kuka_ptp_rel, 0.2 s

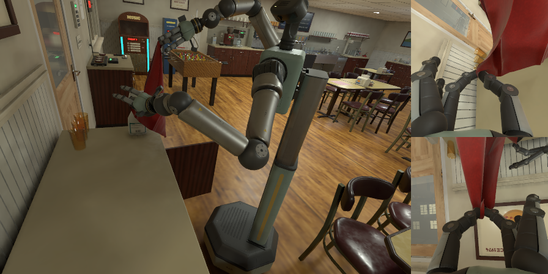R joints 141 -7 -101 91 -46 -9 73, 539 287 1453, 69 55 -47, -63 78 0, 0, tips 0 -5 145, 23 89 140, 0 9 147, -23 78 145. L joints -21 53 48 113 -57 2 97, 542 487 1218, 88 -32 -35, -47 -42 -78, 0, tips 0 7 145, 23 -78 145, 0 -7 149, -23 -77 145. Torso joints 872. Camera -28 1111 1562, 31 -81 -49, -90 -41 11

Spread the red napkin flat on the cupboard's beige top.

R: PTP_REL {A1 -0.44, A2 0.46, A3 0.01, A4 0.74, A5 1.34, A6 -0.30, A7 -1.39}
R: GRIP(0.4)
L: PTP_REL {A1 -0.10, A2 3.96, A3 0.70, A4 -1.11, A5 -0.44, A6 -1.88, A7 -4.75}
